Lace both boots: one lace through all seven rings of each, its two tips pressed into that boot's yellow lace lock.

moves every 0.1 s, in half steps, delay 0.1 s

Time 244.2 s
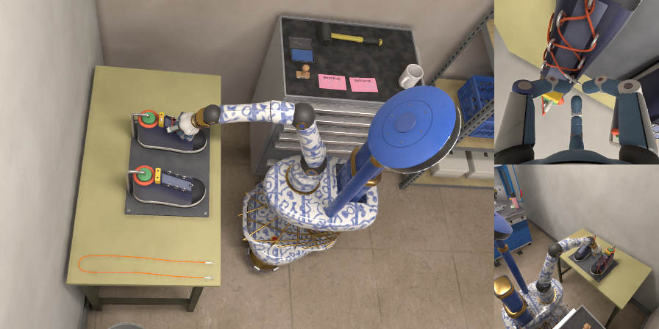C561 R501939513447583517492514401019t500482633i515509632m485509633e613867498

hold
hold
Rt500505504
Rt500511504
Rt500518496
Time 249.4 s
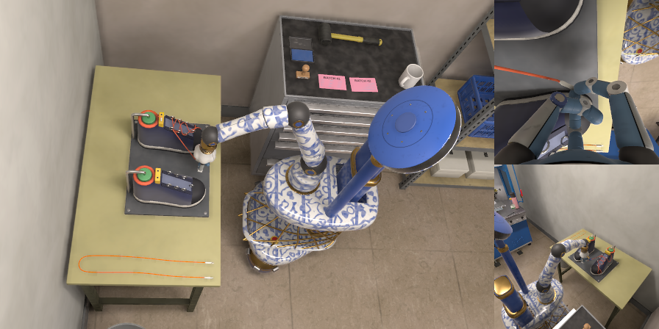C561 R533967489496600501583504444011t500528601i507500634m494500634e608869499

R520560501494474484500
R485544514497490494500
R465532521499498499500
R462520521
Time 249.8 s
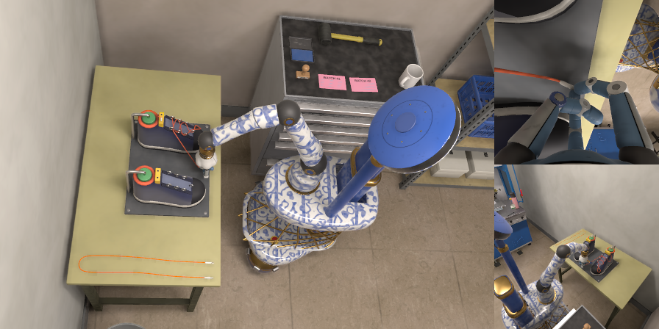C561 R535978490506600498591494460011t500528601i507500634m494500634e601874503

R474512516
R488508508
hold
hold
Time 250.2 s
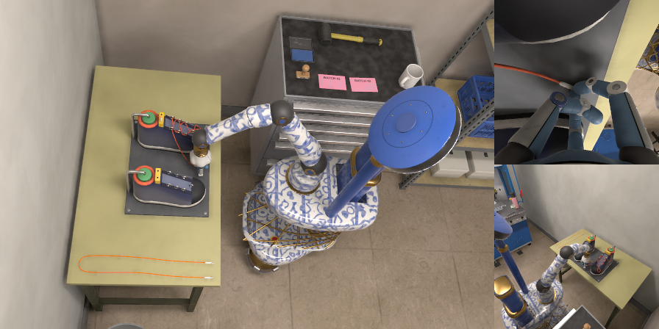C561 R531981493506600497591493459011t500528601i507500634m494500634e596878506

hold
hold
Ri495499497m505500497
Ri499500500m501500500
Rt500499501i501500500m499500500
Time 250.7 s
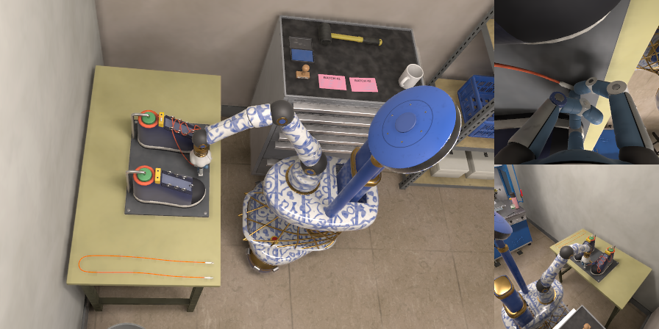C561 R531981493506600497591494459011t500528601i507500634m494500634e596878505

Rt500498501i502501500m498501500
R500492500t500497501i502502499
R500484500t500495504i502502500m498502500
R499476501500508500500t500481517i505505499m494505499
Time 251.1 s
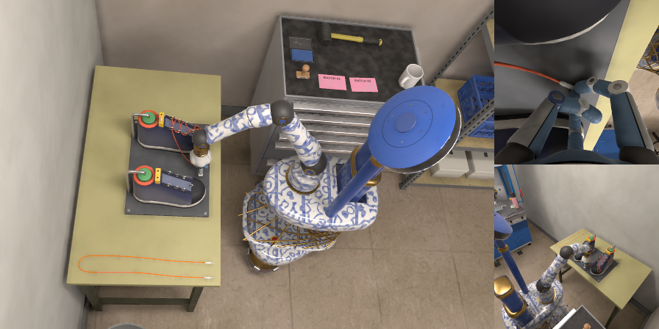C561 R531981493506600497591494459012t500526602i509501634m492501634e596877505

R499472501503518500500t500468524i509508499m491508499
R499478501503538500500t500472521i506506499m494506499
R497486500504560502500t500477514i503504500m497504500
R496492501504576502500t500485507i500501500
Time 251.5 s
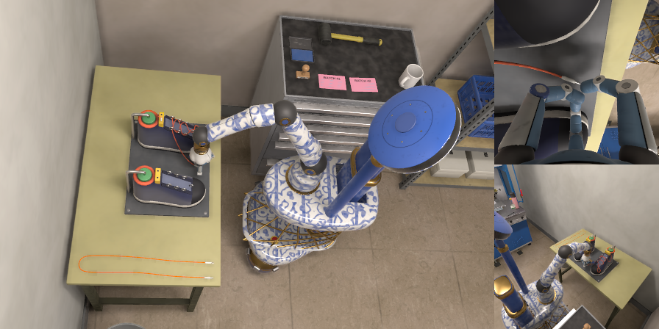C561 R530975493505600498584495445007t500499625i516508633m485507633e598876504

R496496501504586502500t500490504m500501500
R496498501506588503500
R496500501506590503500t500498501
R496500501504590502500t500499501
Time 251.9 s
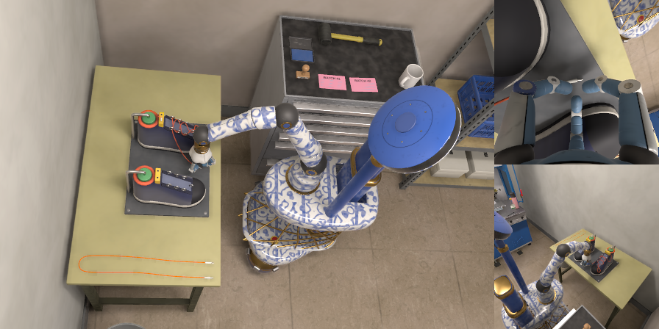C561 R529974493502600499536498407018t500484632i516509633m485509633e600874500

R494498503503590503500
R494498503501588504500
R496498501501590504500
R496498501501590504500
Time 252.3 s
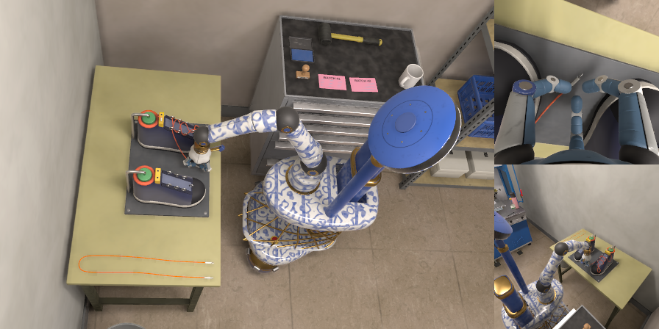C561 R528974494499600500469500405019t500483633i516509633m485509633e600874496

R496498501501590504500
R496500501500590506500
R496500501500588506500
R496498504497588506500
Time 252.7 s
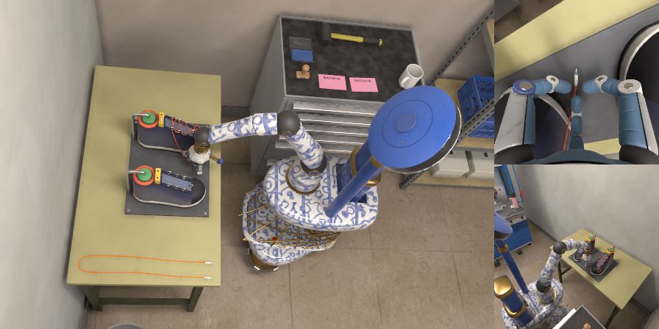C561 R527974494496600502416498446019t500483633i516509633m485509633e600873491

R494498503497590506500
R496498501497586506500
R497500500497576506500
R499500501498558504500
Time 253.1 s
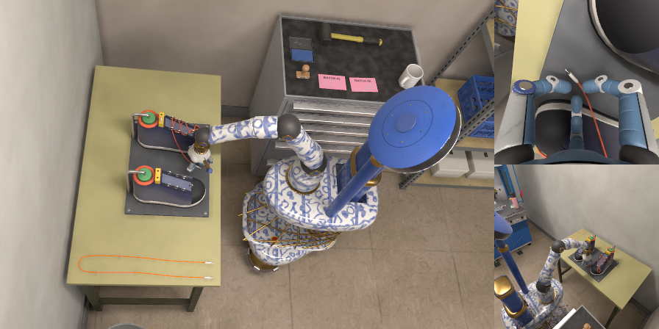C561 R526974494494600503401493510019t500483633i516509633m485509633e601873488

R499500501500538503500e501500483
R499500501500518503500
hold
R500498500500500500500
